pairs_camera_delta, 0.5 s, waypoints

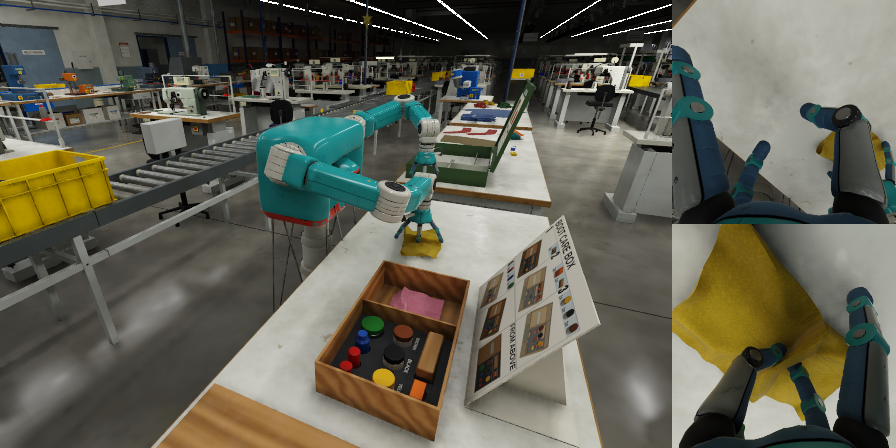R 300 54 1258, 1 90 44, 24 -43 87, 1, tips 0 -6 124, 79 0 121, 0 8 124, -80 0 120. L 363 -180 1437, 2 90 44, 97 9 -22, 47, tips 0 30 123, 96 0 109, 0 -30 123, -96 0 108. Base. Camera 616, -1 -90 -43

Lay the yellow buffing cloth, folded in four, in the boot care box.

R: position x=+0 y=-39 z=-19 rotation rx=-0.1 ry=-0.2 rz=+0.2 grip=-1 thumb thumb_x=+0 thumb_y=+14 thumb_z=-9 index index_x=-3 index_y=+0 index_z=+1 middle middle_x=+0 middle_y=-21 middle_z=-13 ring ring_x=+5 ring_y=+0 ring_z=+2 | L: position x=+0 y=+0 z=+0 grip=-1 index index_x=+0 index_y=+0 index_z=-1 middle middle_x=+0 middle_y=+0 middle_z=+0 ring ring_x=+0 ring_y=+0 ring_z=+0 | base forward=+0 left=+0 turn_left=+0.0
